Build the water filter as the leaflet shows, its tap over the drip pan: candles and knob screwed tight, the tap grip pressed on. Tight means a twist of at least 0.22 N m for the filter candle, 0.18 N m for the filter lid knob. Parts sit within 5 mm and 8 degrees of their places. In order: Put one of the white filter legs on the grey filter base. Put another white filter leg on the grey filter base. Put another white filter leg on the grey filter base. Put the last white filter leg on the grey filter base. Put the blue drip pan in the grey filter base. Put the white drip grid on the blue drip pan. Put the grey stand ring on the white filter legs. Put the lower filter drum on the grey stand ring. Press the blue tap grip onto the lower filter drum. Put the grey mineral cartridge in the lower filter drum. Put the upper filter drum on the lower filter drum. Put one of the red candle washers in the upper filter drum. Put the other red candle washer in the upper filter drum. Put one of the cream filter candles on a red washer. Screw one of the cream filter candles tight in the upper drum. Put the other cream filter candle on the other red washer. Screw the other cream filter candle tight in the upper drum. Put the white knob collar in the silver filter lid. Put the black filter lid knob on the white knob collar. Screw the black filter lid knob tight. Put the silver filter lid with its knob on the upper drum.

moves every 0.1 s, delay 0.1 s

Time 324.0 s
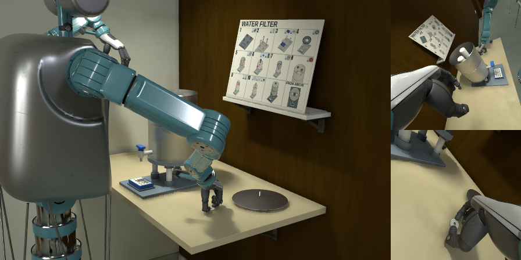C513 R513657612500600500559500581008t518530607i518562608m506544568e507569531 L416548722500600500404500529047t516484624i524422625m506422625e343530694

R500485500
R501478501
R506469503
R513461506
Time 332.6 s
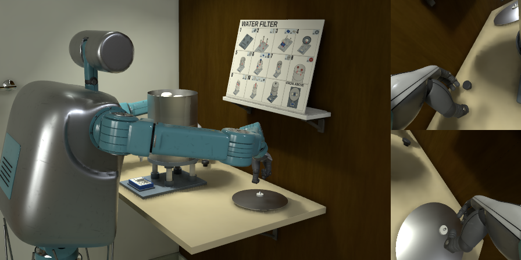C513 R556639633500600500559500581020t516523606i517572608m506543574e526582542 L498636736500600499400499491048t515485624i524422625m506422625e413592700

L525510494501497500500
L517507496501498500500
L508503498
hold
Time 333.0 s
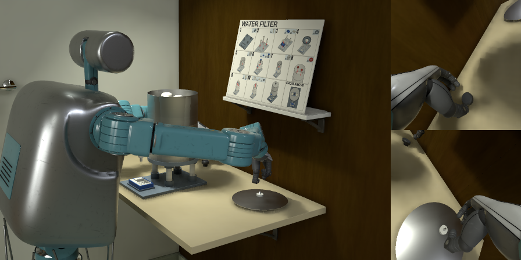C513 R556639633500600500559500581020t516523606i517572608m506543574e526582542 L509641733500600499401499485048t515485624i524422625m506422625e425592694

L500500501
hold
hold
hold
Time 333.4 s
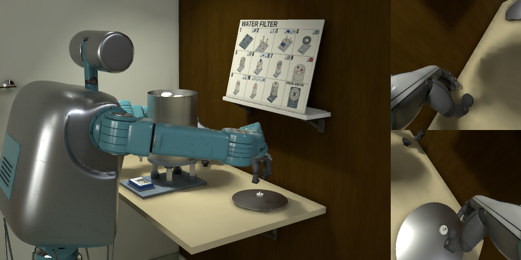C513 R556639633500600500559500581020t516523606i517572608m506543574e526582542 L510641733500600500401500485048t515485624i524422625m506422625e426592693

L498510500500499500500t500497500i500502500m500502500
L497521500t500495500i500505500m500504500
L498523500t500495500
L500517499t500495500i500504500m500504500
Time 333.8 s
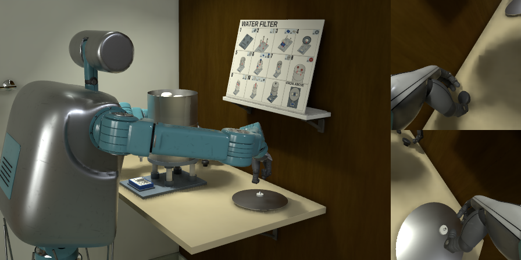C513 R556639633500600500559500581020t516523606i517572608m506543574e526582542 L509646733500600500401500484042t515482624i524425625m506424625e425593693

L500509500t500496500i500504500m500504500
Lt500496500i500504501m500504501
Lt500496500m500504501
Lt500496500i500504500m501504500
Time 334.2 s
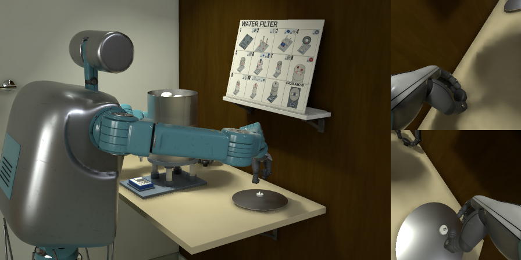C513 R556639633500600500559500581020t516523606i517572608m506543574e526582542 L509650733500600500401500484033t515477624i524429626m506429625e426595692

Lt500496500i500506500m501506500
Lt500501500i500507500m500501500
Lt500496499i500502499m500502499
Lt501488497i499503498m499504498
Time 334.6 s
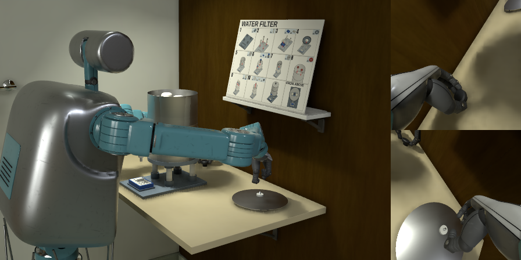C513 R556639633500600500559500581020t516523606i517572608m506543574e526582542 L509650733500600500401500484030t515477625i524434626m507432626e426595692

Lt502483496i499504498m500506498
Lt501488497i499504499m500504498
Lt501489498i499506499m500505498
Lm500506498
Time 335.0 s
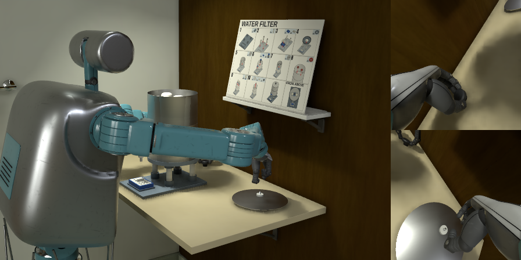C513 R556639633500600500559500581020t516523606i517572608m506543574e526582542 L509650733500600500401500484027t515474624i524432625m506432625e426595692

L500498500t501488497
L499487501
L498473503t501487497
L496462507500499500500i499507498e491484511
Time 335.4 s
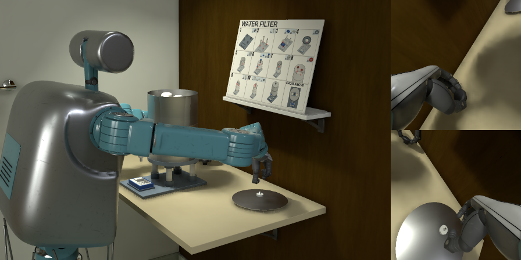C513 R556639633500600500559500581020t516523606i517572608m506543574e526582542 L509646733500600500401500484027t515474624i524432625m507432625e426595693

L493457511500498500500m500507498e491480512
L489455516500498500500t501487497e493478510
L488454518500498500500t501486497e495476507
L487452514500497500500
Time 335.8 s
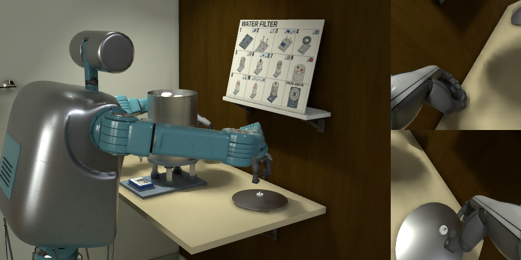C513 R556639633500600500559500581020t516523606i517572608m506543574e526582542 L505628739500600500402500482027t515474624i524433625m507432625e422587697

L488451506500497500500
L489450497500497500500t502485496
L491451488500497500500i499507498
L493453480t502484496m499508497
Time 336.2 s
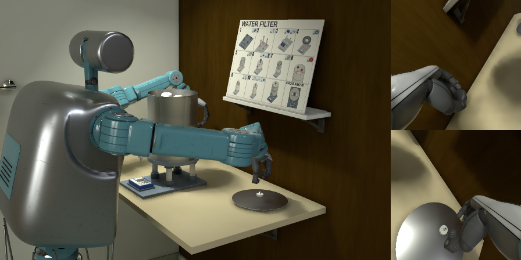C513 R556639633500600500559500581020t516523606i517572608m506543574e526582542 L500607740500600501403500477027t515474624i524433625m507432625e418578701

L495455475499498500500i499508498
L495456472499498500500
L494457472499498501500
L495456472500498501500
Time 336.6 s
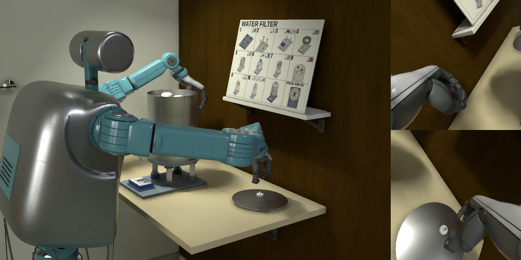C513 R556639633500600500559500581020t516523606i517572608m506543574e526582542 L498587729501600500403501474027t515474624i524433625m506432625e414573703

L495456471500497500500e501478499
L494457471
L491458471499498500500
L488461469499497500500
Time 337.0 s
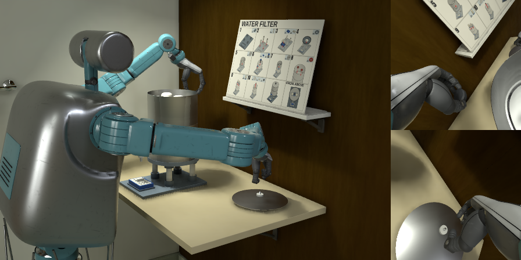C513 R556639633500600500559500581020t516523606i517572608m506543574e526582542 L495569717500600500404501471026t515474624i524433625m506433625e414564702

L483464467500497500500
L477469466500497501500
L472474465e486485502
L467481465499498500500e477480504
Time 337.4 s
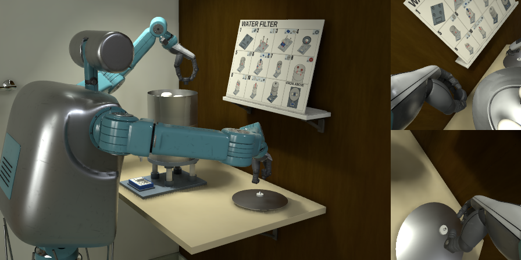C513 R556639633500600500559500581020t516523606i517572608m506543574e526582542 L487554703500600501406501466026t515474624i524433625m506433625e414558701

L465486466499497500500e469480505
Re500500499 L465491469499497500500e469481503
L469497473499498501500e472486502
L475498479499499501500e475486500
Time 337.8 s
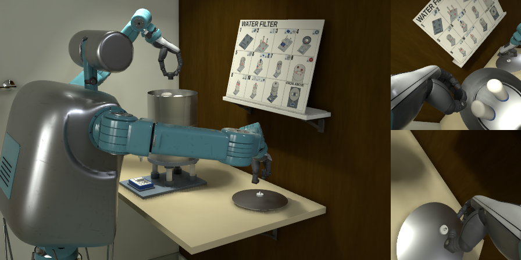C513 R556639633500600500559500581020t516523606i517572608m506543574e526582542 L473549689501600501407501463026t515474624i524433625m506433625e402550703

L481498484499499501500e483489499
L490498492e490493499
L497500498e497499500
L500500500
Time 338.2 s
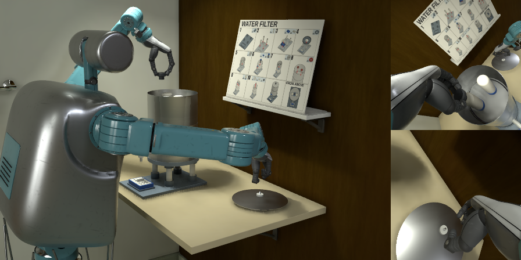C513 R556639633500600500559500581020t516523606i517572608m506543574e526582542 L466548683500600500408500461026t515474624i524433625m506433625e394545703

hold
hold
hold
B500498500
Lm500507498 B501492500
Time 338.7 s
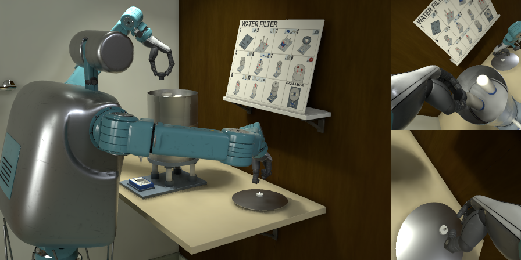C513 R556639633500600500559500581020t516523606i517572608m506543574e526582542 L466548683500600500408500462026t515474624i524433625m506433625e395545703

B503482500
B504472500
B505464500
B506456500
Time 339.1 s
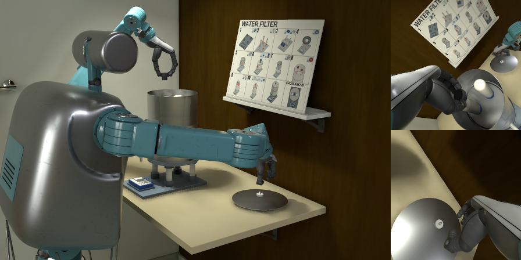C513 R561639627500600500559500581020t516523606i517572608m506543574e530582537 L471549678500600500408500462026t515474624i524433625m506433625e399545698

B507449500
B508444501
B509439501
B510436500
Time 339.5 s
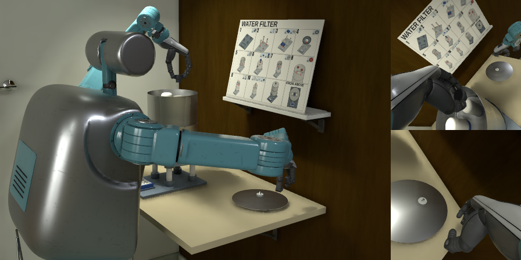C513 R575639611500600500558500581020t516523606i517572608m506543574e545582520 L485548661500600500408500461026t515474624i524433625m506433625e413545681

B510434500
B509433500
B509433500
B509435500
